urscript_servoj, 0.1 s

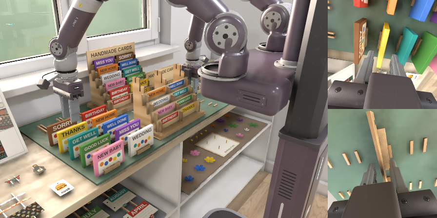R joints 3 50 21 97 -10 12 -83, 434 -216 806, 0 -3 -100, 100 0 0, 30. L joints 29 47 19 78 -3 35 -116, 466 422 885, 0 3 -100, -100 -1 0, 36. Torso joints 746. Base. Camera -298 857 1289, 59 -69 -42, -76 -65 1
servoj([0.0529, 0.8788, 0.3686, 1.6900, -0.1708, 0.2022, -1.4561]) # right
rq_move(174) # right
servoj([0.5093, 0.8226, 0.3340, 1.3600, -0.0502, 0.6055, -2.0311]) # left
rq_move(159) # left
set_torso([0.746])
set_base([0.000, 0.000, 0.0000])

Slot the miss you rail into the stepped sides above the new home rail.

servoj([0.0507, 0.8811, 0.3686, 1.6875, -0.1726, 0.2039, -1.4521]) # right
rq_move(255) # right
